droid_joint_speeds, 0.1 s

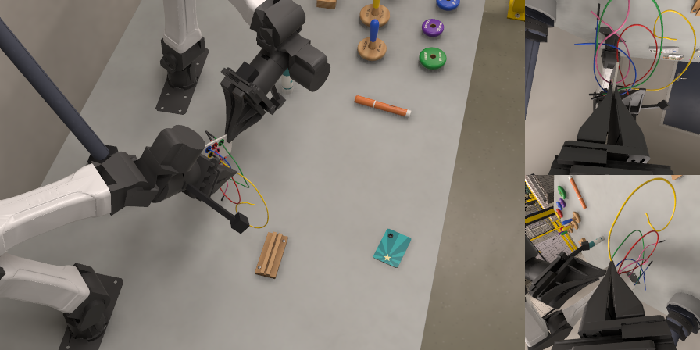R joints 46 -30 132 30 69 -101, 274 -45 182, 22 75 -62, -29 -56 -78, 0. L joints 29 5 101 76 22 -96, 252 35 177, -46 -80 -38, 86 -51 6, 2. Camera 544 -771 1278, -16 55 -82, 97 23 -4

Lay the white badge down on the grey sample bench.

[0.01, -0.01, 0.00, 0.00, 0.01, 0.01, 1.00, 0.00, 0.00, 0.00, 0.00, 0.00, 0.00, 1.00]
